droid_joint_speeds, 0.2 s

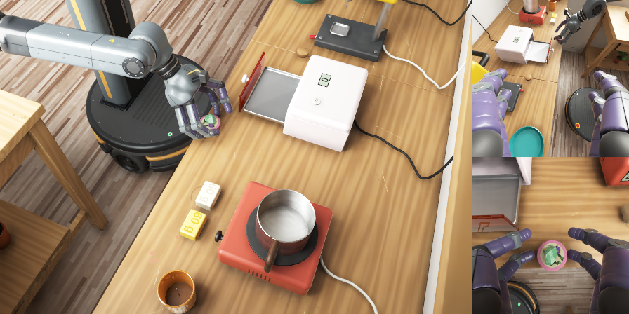R joints -46 60 29 121 -131 46 -70, 533 -410 25, 63 0 -78, -1 -100 0, 61, tips 22 -41 169, 22 40 169, -22 41 168, -22 -40 168. L joints 26 50 -16 114 -83 83 -133, 523 84 280, 9 -75 -65, -99 -14 3, 151, tips 22 88 176, 22 -88 176, -22 -88 176, -22 88 176. Torso joints 611. Camera 817 -981 839, -20 51 -84, 92 38 1

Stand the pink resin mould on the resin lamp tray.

[0.09, 0.05, -0.12, -0.06, -0.04, -0.04, 0.05, 0.66, 0.000, 0.013, -0.018, 0.000, -0.007, -0.012, 0.000, -0.005, -0.009, 0.000, 0.006, -0.009, -0.02, 0.01, 0.02, 0.02, 0.01, 0.00, 0.00, 0.00, 0.000, 0.000, 0.000, 0.000, 0.000, 0.000, 0.000, 0.000, 0.000, 0.000, 0.000, 0.000, 0.000]
